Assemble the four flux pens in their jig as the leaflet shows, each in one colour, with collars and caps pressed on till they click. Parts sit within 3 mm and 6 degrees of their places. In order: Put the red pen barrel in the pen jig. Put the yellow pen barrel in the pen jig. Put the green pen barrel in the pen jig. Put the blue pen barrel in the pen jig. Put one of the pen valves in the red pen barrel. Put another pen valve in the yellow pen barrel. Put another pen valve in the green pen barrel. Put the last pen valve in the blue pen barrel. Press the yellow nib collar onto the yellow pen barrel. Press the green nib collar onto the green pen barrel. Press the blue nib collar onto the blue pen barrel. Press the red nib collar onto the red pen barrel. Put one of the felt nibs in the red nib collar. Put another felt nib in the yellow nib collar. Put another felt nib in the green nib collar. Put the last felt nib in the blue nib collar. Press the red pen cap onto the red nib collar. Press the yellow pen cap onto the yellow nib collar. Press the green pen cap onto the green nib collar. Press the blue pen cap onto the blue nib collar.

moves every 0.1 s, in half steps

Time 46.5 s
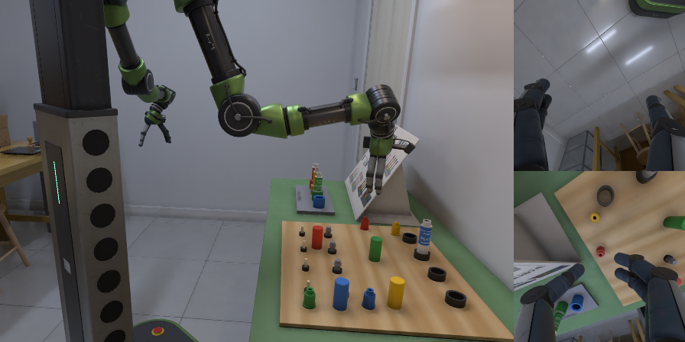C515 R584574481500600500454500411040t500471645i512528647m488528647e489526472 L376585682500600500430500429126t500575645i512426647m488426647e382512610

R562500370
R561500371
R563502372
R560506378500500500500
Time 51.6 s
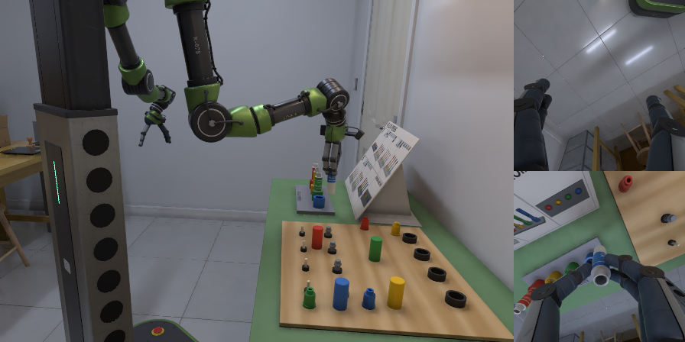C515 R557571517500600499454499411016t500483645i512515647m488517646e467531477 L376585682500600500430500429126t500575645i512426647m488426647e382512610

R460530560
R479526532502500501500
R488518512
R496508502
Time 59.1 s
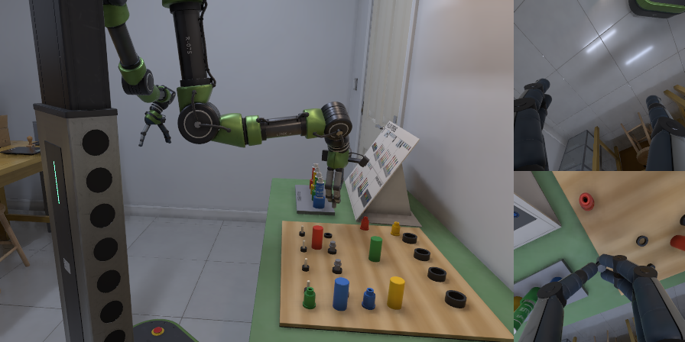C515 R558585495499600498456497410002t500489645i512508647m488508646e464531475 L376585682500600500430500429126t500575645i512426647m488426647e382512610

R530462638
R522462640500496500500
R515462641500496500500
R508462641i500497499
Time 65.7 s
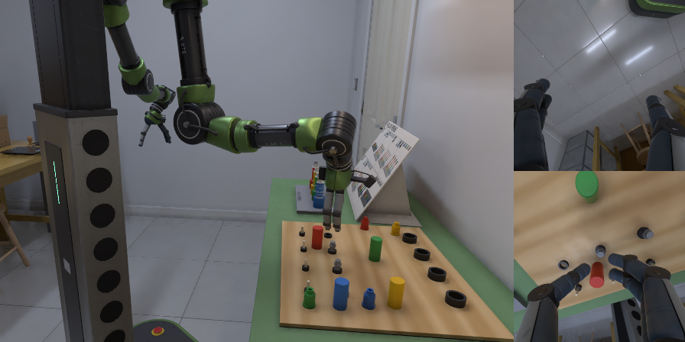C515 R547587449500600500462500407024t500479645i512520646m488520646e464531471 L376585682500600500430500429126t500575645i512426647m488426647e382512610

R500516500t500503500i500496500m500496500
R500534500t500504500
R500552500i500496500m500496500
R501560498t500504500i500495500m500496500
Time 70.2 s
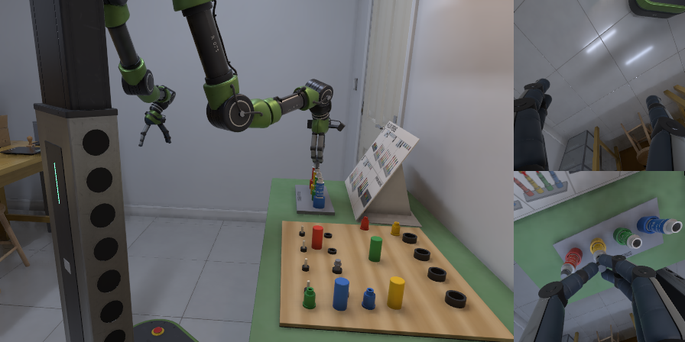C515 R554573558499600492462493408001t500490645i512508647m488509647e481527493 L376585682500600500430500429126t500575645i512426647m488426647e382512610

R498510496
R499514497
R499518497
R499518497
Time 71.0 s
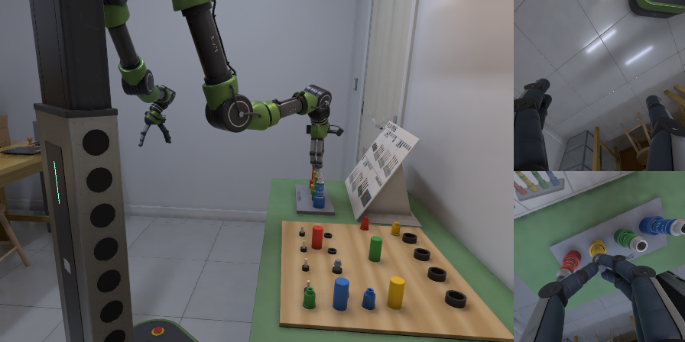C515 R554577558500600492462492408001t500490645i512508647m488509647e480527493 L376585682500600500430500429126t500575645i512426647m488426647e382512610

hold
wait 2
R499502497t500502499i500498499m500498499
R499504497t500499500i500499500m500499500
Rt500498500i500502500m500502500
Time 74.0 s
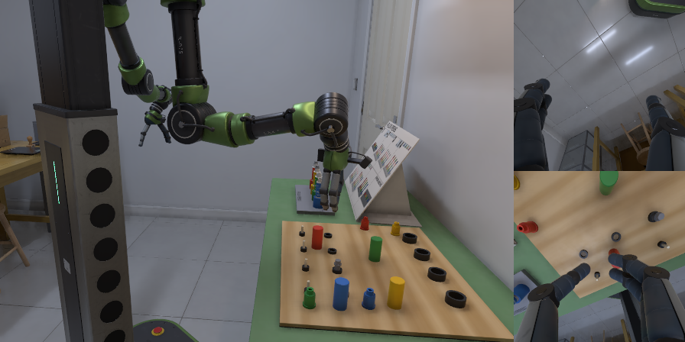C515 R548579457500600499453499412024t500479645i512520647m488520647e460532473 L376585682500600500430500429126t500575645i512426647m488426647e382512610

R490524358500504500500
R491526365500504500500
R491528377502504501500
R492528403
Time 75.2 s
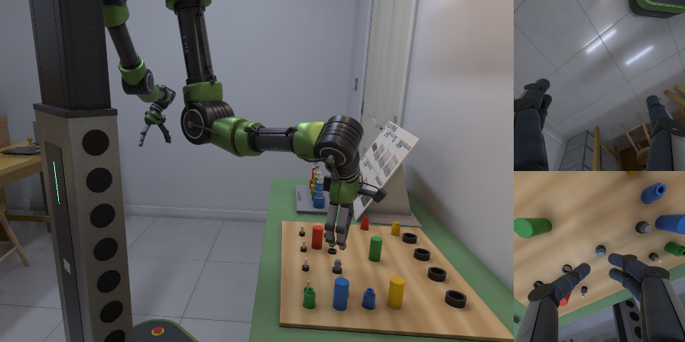C515 R546587427500600500450500413023t500480645i512520647m488520647e470530464 L376585682500600500429500429126t500575645i512426647m488426647e382512610

R498552499t500505500i500494500m500494500
R498560499t500505500i500494500m500494500
R498554499t500505500i500494500m500494500
R498542499t500505500i500494500m500494500
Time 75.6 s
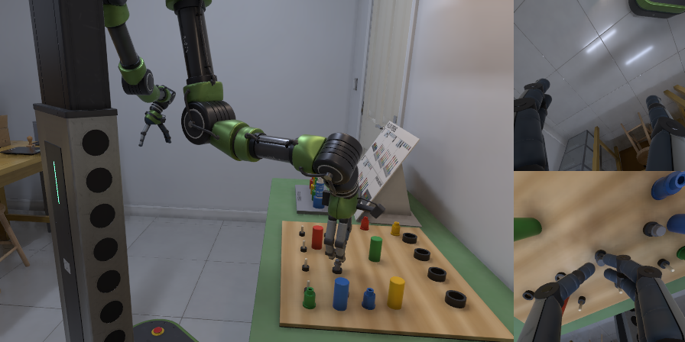C515 R546596427499600500450500413009t500486646i512512647m488512647e470530464 L376585682500600500430500429126t500575645i512426647m488426647e382512610

R499524497t500505500i500494499m500494499
R498512499t500505500i500494499m500494499
Rt500502499i500498499m500498499
Rt500504497i500497498m500497498
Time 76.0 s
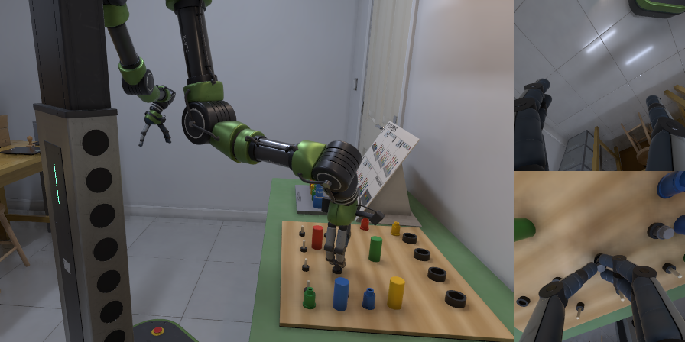C515 R546599427500600500450500413002t500489646i512508647m488508647e470530464 L376585682500600500429500429126t500575645i512426647m488426647e382512610

hold
Rt500504498i500497499
R500492500
R500472504
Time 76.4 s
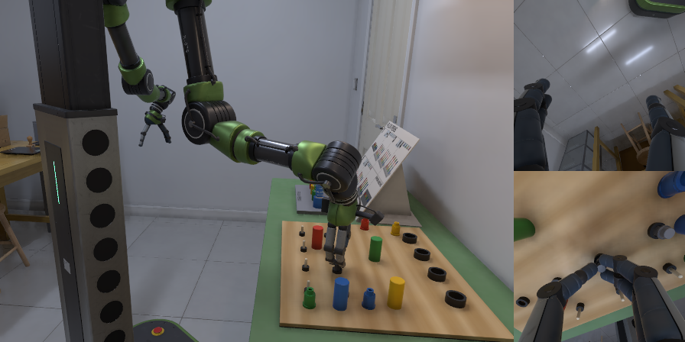C515 R546599427500600500450500413002t500489645i512508646m488508646e470530464 L376585682500600500429500429126t500575645i512426647m488426647e382512610

R503454527
R504442565
R504442600498500499500
R504448623
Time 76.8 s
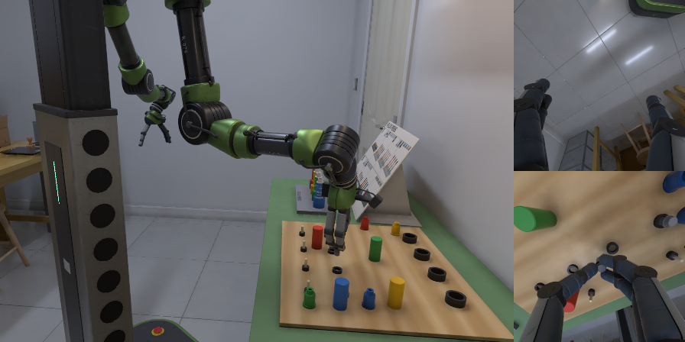C515 R547591435500600500450499413002t500490645i512508647m488508646e467531468 L376585682500600500430500429126t500575645i512426647m488426647e382512610

R507456634497500501500
R507462638
R507464638
R507466638500500500500
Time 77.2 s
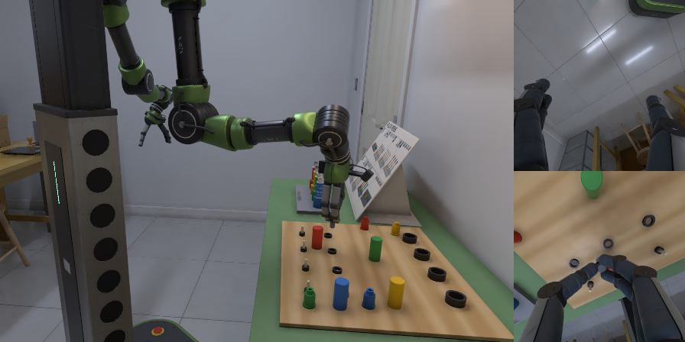C515 R548584457499600497450497413001t500490645i512508647m488508646e459532473 L376585682500600500430500429126t500575645i512426647m488426647e382512610

R507466638500500500500
R509466640
R509466640500500500500
R509466640
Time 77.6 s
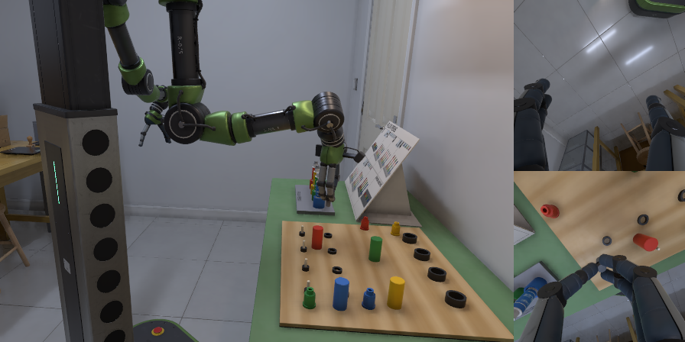C515 R549579480499600496450496413001t500490645i512508647m488508646e456532474 L376585682500600500429500429126t500575645i512426647m488426647e382512610

R509466640500500500500
R509466640500500500500
R509466640
R508466641500500500500
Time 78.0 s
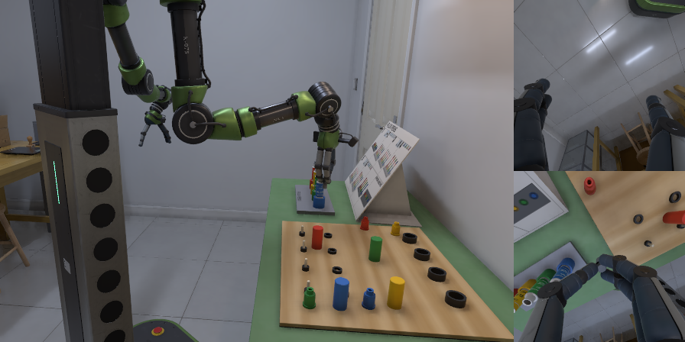C515 R551573503498600495450495413001t500490645i512508647m488508646e460532475 L376585682500600500429500429126t500575645i512426647m488426647e382512610

R508468641500500500500
R508472641499500502500
R508480637
R508492630
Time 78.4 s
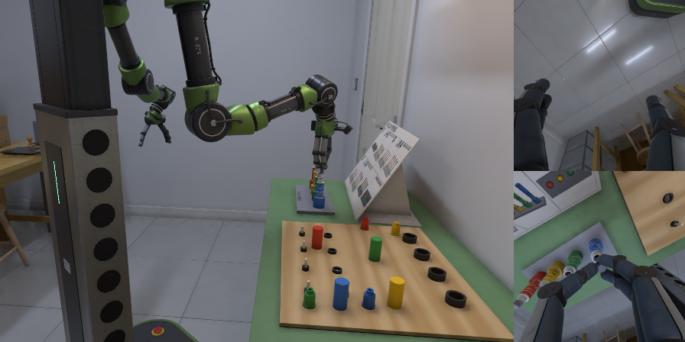C515 R552569527498600494450493413001t500490645i512508647m488508646e468531480 L376585682500600500430500429126t500575645i512426647m488426647e382512610

R506506605500500500500
R503518571
R501520538
R499514513
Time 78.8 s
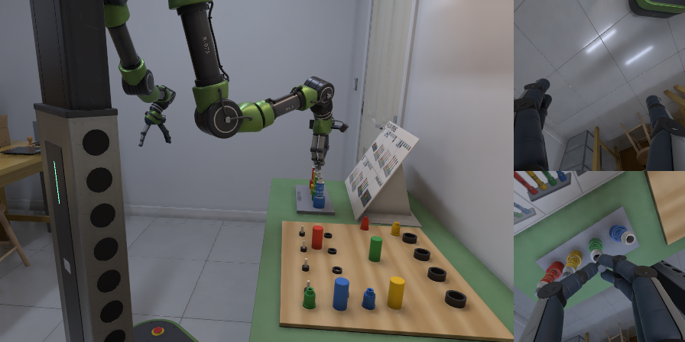C515 R553571541498600493450493413001t500490645i512508647m488508646e473530485 L376585682500600500429500429126t500575645i512426647m488426647e382512610

hold
hold
hold
hold
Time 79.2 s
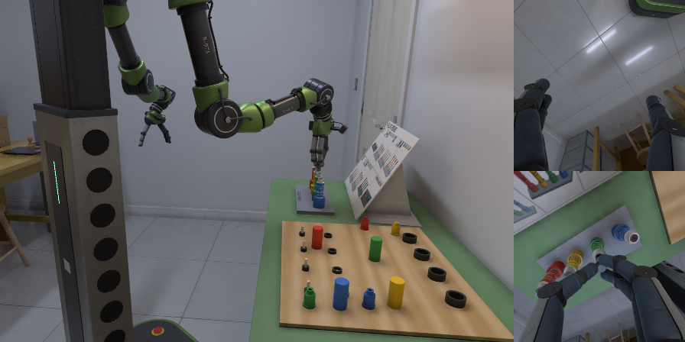C515 R553572541498600493450493413001t500490645i512508647m488508646e473530485 L376585682500600500430500429126t500575645i512426647m488426647e382512610

R501504498496500500500
R501508498493500500500
R501512498
R501514498
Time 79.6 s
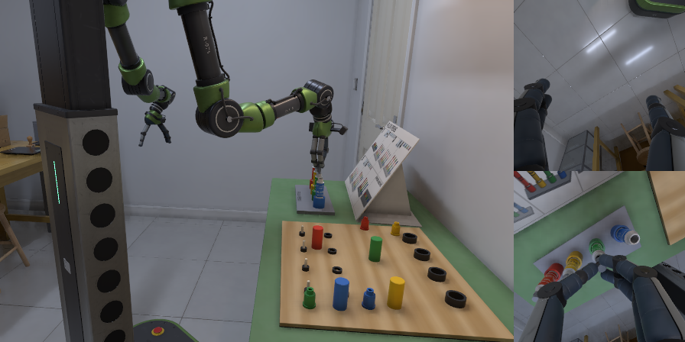C515 R553573541498600490450490414001t500490645i512508647m488508646e474530485 L376585682500600500430500429126t500575645i512426647m488426647e382512610

R501516498
R499518497
R499518497
R499518497
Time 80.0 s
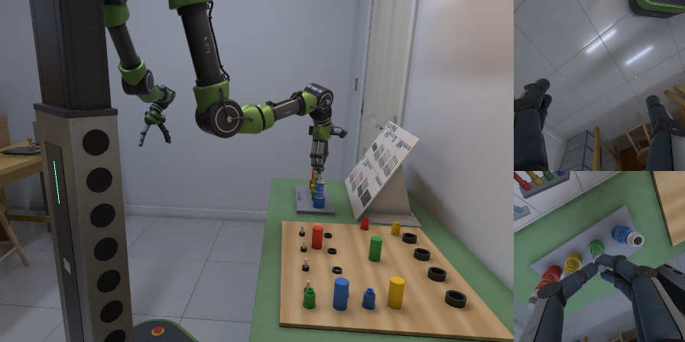C515 R553576541497599490451490414001t500490645i512508647m488508646e474530485 L376585682500600500430500429126t500575645i512426647m488426647e382512610

R499512497
hold
hold
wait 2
R499502497t500502499i500498499m500498499
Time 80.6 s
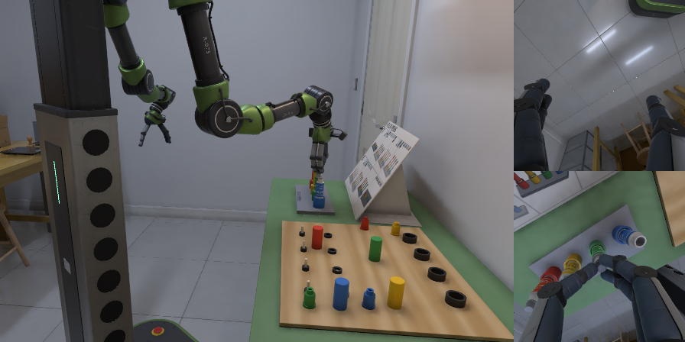C515 R553577541498599490450490414001t500490645i512508647m488508646e474530485 L376585682500600500430500429126t500575645i512426647m488426647e382512610

R499506497t500497500i500504500m500504500
Rt500491501i500510500m500510501
R501502498t500489501i500512500m500511500
R501492498i500511500m500511500
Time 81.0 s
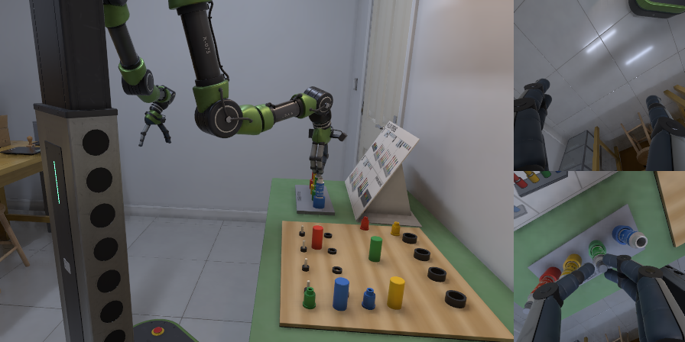C515 R553578541497599490451490414016t500483645i512515646m488516647e473530485 L376585682500600500430500429126t500575645i512426647m488426647e382512610

R500478496500502500500t500496500i500506500m500506500
R498450483500506500500i500502500m500502500
R497428461500510500500
R494432423501520498500
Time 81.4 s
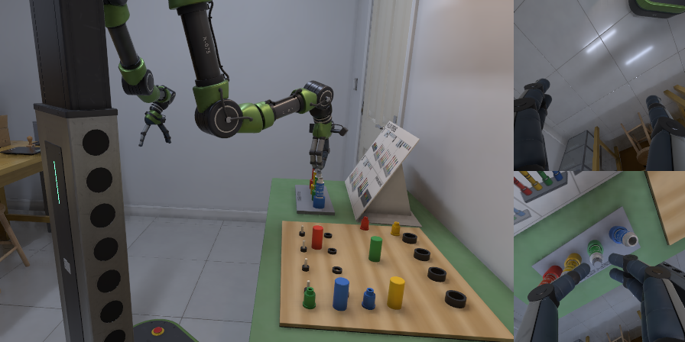C515 R553572539497599490448490415025t500479645i512521646m488521646e473530485 L376585682500600500430500429126t500575645i512426647m488426647e382512610

R492454387501530498500
R490482362501538498500
R491500353501540498500
R490514351501542498500
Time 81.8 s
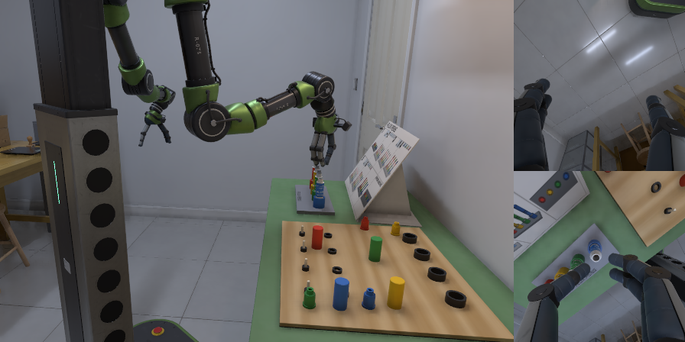C515 R552567520497600492433492426025t500479645i512521646m488521646e465531478 L376585682500600500430500429126t500575645i512426647m488426647e382512610

R490520351502542497500
R490522351502542497500
R488522350499542497500
R488522350499542497500
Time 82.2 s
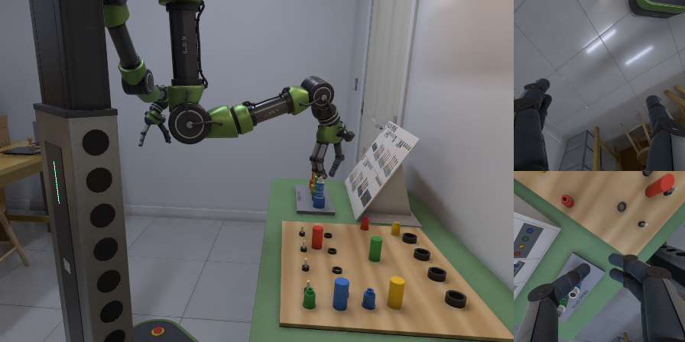C515 R551570496497600495418494444025t500479645i512521646m488521646e455532474 L376585682500600500430500429126t500575645i512426647m488426647e382512610

R488522350499542497500
R488522350499542497500
R490522351501540498500
R490524351501540498500
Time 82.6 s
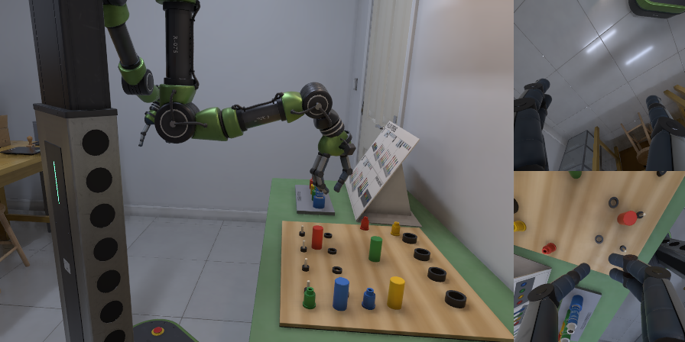C515 R549573472497600496407496464025t500479645i512521646m488521646e450532475 L376585682500600500430500429126t500575645i512426647m488426647e382512610

R491524349499542497500
R489524348499542497500
R489522348499542497500
R489522348499542497500
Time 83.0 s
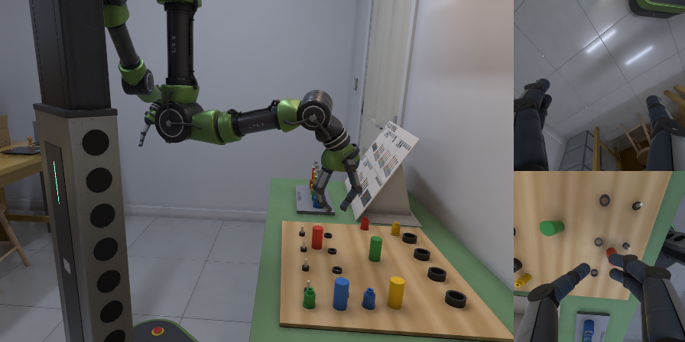C515 R547577448497600498401497487025t500479645i512521646m488521646e451532476 L376585682500600500430500429126t500575645i512426647m488426647e382512610

R489522348499542497500
R491524349499542497500
R491524349499540497500
R490528355501540498500
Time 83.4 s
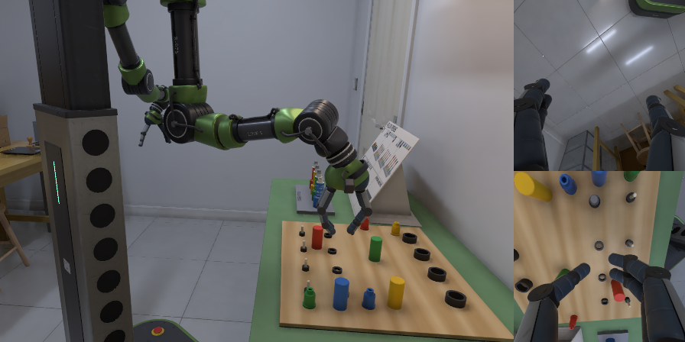C515 R546581424499600500401499511025t500479645i512521646m488521646e458532474 L376585682500600500430500429126t500575645i512426647m488426647e382512610

R490530367501536498500
R493530394499528497500
R495526425499520497500
R499518458
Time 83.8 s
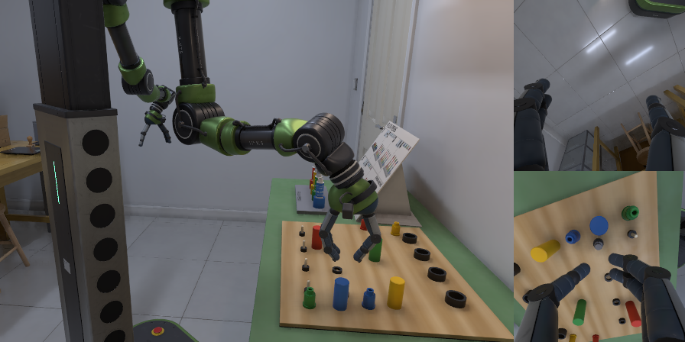C515 R545586406500600501404500528025t500479645i512521646m488521646e464531468 L376585682500600500430500429126t500575645i512426647m488426647e382512610

hold
hold
R499500497
hold
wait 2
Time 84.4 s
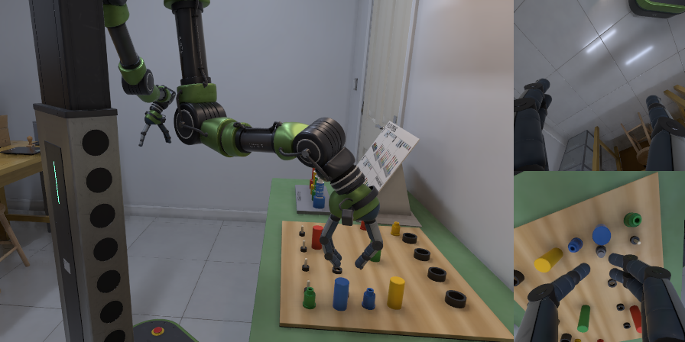C515 R545587403500600500405500530025t500479645i512521646m488521646e465531467 L376585682500600500429500429126t500575645i512426647m488426647e382512610

R498516499t500504500i500496500m500496500
R500534500t500505500i500495500
R500552500t500505500m500496500
R501560498t500505500i500495500m500495500
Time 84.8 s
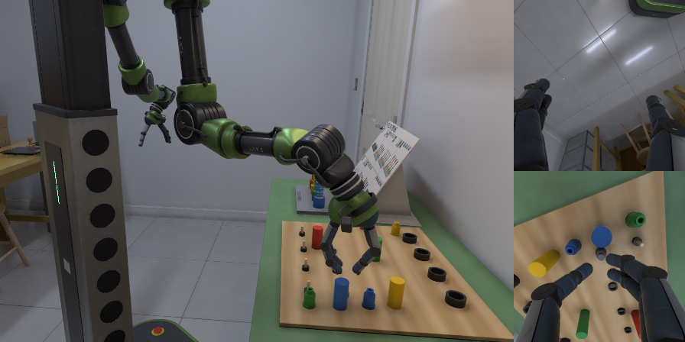C515 R545591404500600500405500530017t500483645i512517646m488517646e465531467 L376585682500600500430500429126t500575645i512426647m488426647e382512610

R499554497t500505500i500495500
R498542499t500505500i500495500m500495500
R498526499t500505500i500495500m500495500
Rt500505500i500495500m500495500
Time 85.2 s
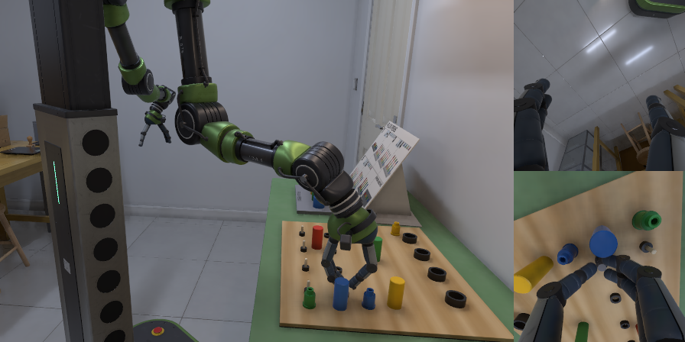C515 R545599403500600500405500530006t500489646i512511647m488512646e465531466 L376585682500600500430500429126t500575645i512426647m488426647e382512610

Rt500505500i500495500m500495500
Rt500500499i500495500m500495500
Ri500494500m500494500
Rt500503499i500498499m500498499
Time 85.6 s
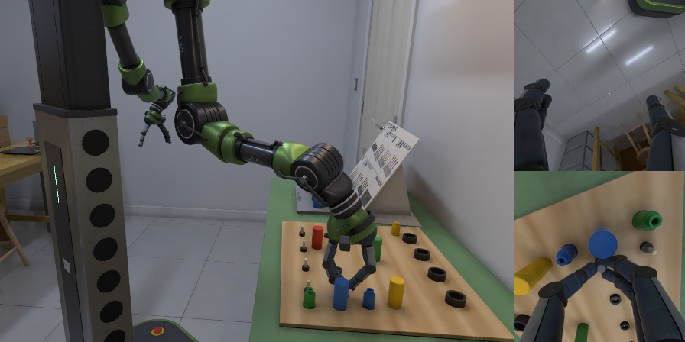C515 R545599404500600500405500530003t500489646i512509648m488509647e465531466 L376585682500600500429500429126t500575645i512426647m488426647e382512610

R500494500t500508498i500496498m500497498
R501476503m500497498
R502458524500494500500
R502444559499484502500
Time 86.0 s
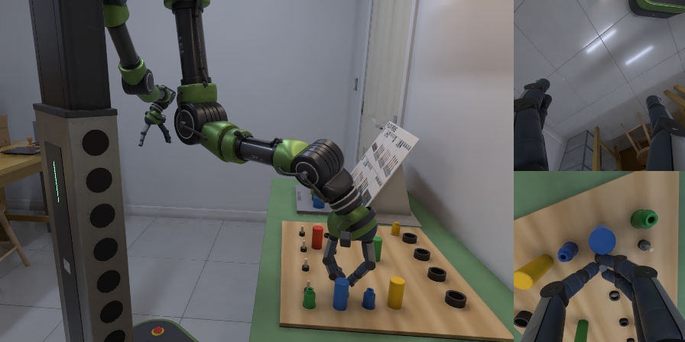C515 R545596405500600500404500529001t500491646i512509647m488510647e464531467 L376585682500600500429500429126t500575645i512426647m488426647e382512610

R505444595499474502500
R505450619499466502500
R506458629501464503500
R508464632501462503500
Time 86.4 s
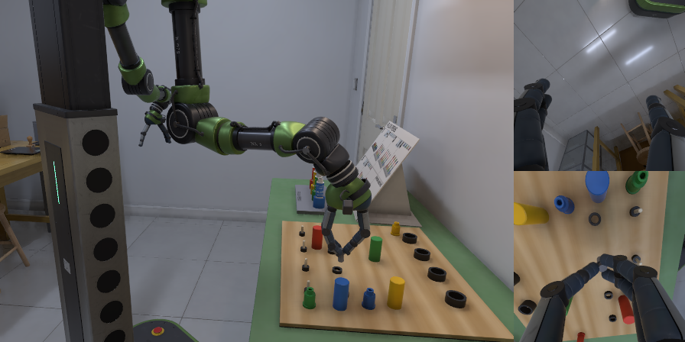C515 R546588422499600499401499513001t500491646i512509647m488510647e458532473 L376585682500600500430500429126t500575645i512426647m488426647e382512610

R507468634501462503500
R506470636501462503500
R506470636501462503500
R508470637501462503500
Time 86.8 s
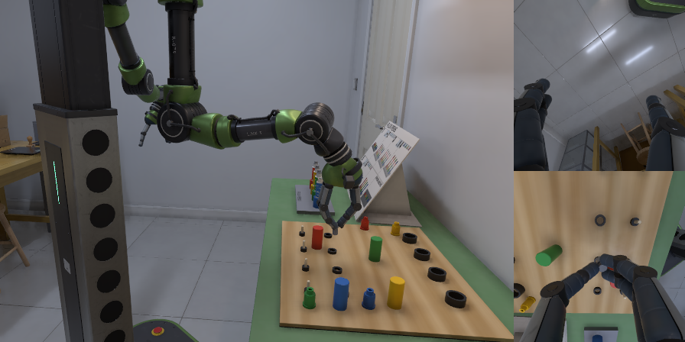C515 R547582444498600498400497492001t500491646i512509647m488510647e451532477 L376585682500600500429500429126t500575645i512426647m488426647e382512610

R508470637501462503500
R508468637501462503500
R509468635502460501500
R508470637501460503500
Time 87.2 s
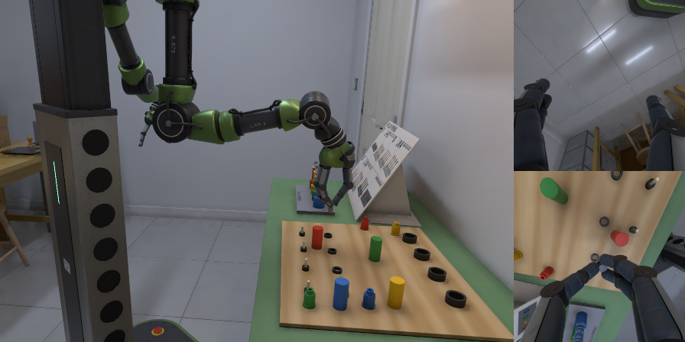C515 R548577466497600496405496471001t500491646i512509647m488510647e449531475 L376585682500600500430500429126t500575645i512426647m488426647e382512610

R508470637501462503500
R508470637501462503500
R508470637502462501500
R508470637501462503500
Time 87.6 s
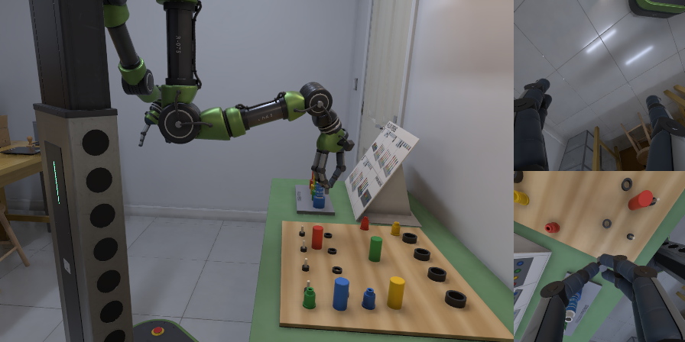C515 R550572489497600494413494451001t500491646i512509647m488510647e452532474 L376585682500600500429500429126t500575645i512426647m488426647e382512610

R510472638501462503500
R510474638501460503500
R510484633501462503500
R508496625501464503500
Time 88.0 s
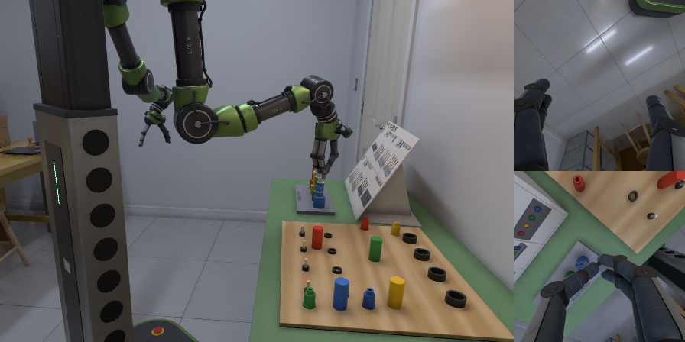C515 R551569511497600493426493433001t500491646i512509647m488510647e461532476 L376585682500600500430500429126t500575645i512426647m488426647e382512610

R506510601502472501500
R503520567502480501500
R502522536
hold
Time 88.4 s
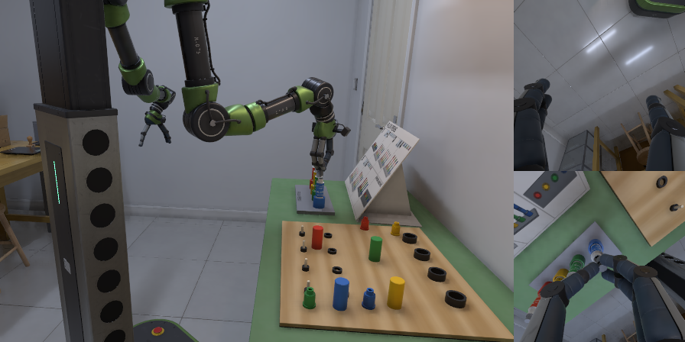C515 R552571525497600492435492424001t500491646i512509647m488510647e466531479 L376585682500600500429500429126t500575645i512426647m488426647e382512610

R500506504
hold
hold
R499500497502500501500
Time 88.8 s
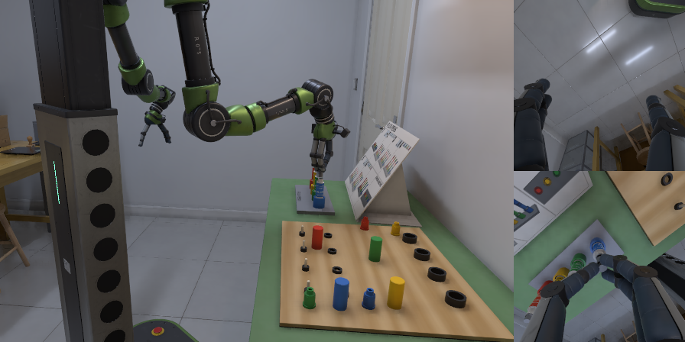C515 R552572526497600493436492424001t500491646i512509647m488510647e466531479 L376585682500600500430500429126t500575645i512426647m488426647e382512610

hold
hold
R502502497501500505500
R502504497502500508500
